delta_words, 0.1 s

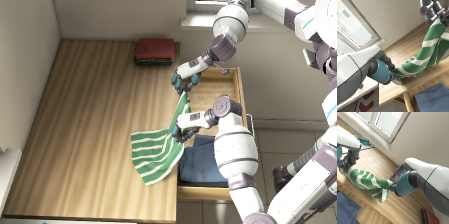R 73 1219 1238, -18 98 0, -97 -18 -14, 0, tips 22 53 151, 33 68 154, 5 65 152. L 72 1286 1037, -17 99 0, 98 17 -6, 0, tips 24 -51 152, 30 -69 155, 6 -63 152. Base. Camera 1618, 1 74 67, 100 -1 0

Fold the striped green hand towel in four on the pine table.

R left 2 up 16 tipaway 0t503525488i496481492m501495497 L up 16 tipaway 0t502472487i499523490m500505497 B500500500
